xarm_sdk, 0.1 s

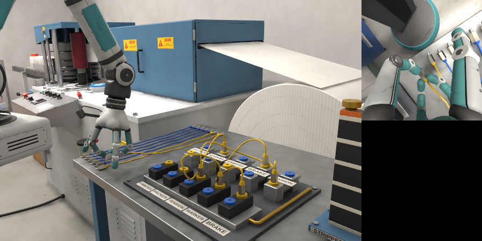R 341 -107 850, -25 8 -97, 92 -29 -26, 20, tips 0 -17 132, 94 -30 143, 12 14 133, -12 14 132, -92 -30 143. Base. Camera -289 -756 1189, 82 50 -26, 51 -86 -3
arm.set_servo_cartesian([340.8, -106.8, 850.1, -164.9, -0.1, 72.7])
arm.set_gripper_position(109)
arm.move_thumb(0.0, -17.1, 131.8)
arm.move_index(93.7, -30.5, 143.4)
arm.move_middle(11.9, 14.4, 132.9)
arm.move_ring(-12.0, 14.4, 132.3)
arm.move_little(-92.4, -29.9, 143.5)
base.move(0.0, 0.0, 0.0)

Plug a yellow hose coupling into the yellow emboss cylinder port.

arm.set_servo_cartesian([341.2, -108.8, 856.4, -165.2, 0.0, 73.0])
arm.set_gripper_position(31)
arm.move_thumb(0.0, -13.1, 128.9)
arm.move_index(92.7, -30.0, 143.8)
arm.move_middle(7.4, 10.5, 129.6)
arm.move_ring(-7.2, 12.1, 129.3)
arm.move_little(-89.3, -29.3, 145.2)
base.move(0.1, 0.0, 0.0)
